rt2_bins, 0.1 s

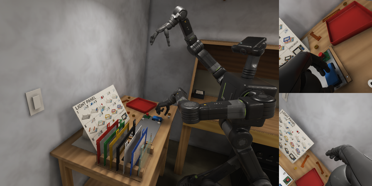R 519 -163 574, 0 0 -100, 100 0 0, 96, tips 15 -12 123, 21 106 124, 4 106 125, -13 107 122, -28 104 102. L 449 -123 67, 2 -1 -100, -96 26 -2, 30, tips 15 -24 124, 24 -70 126, 6 -69 126, -10 -40 66, -22 -39 60. Base. Camera 531 960 656, 9 -92 -37, -99 -12 6

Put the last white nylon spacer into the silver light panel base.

0 128 128 128 128 128 128 0 128 128 128 128 128 128 128 128 128 128 128 128 128 128 128 116 115 126 128 129 116 173 128 128 128 128 128 128 128 128 128 128 128 128 128 128 128 128 128 128
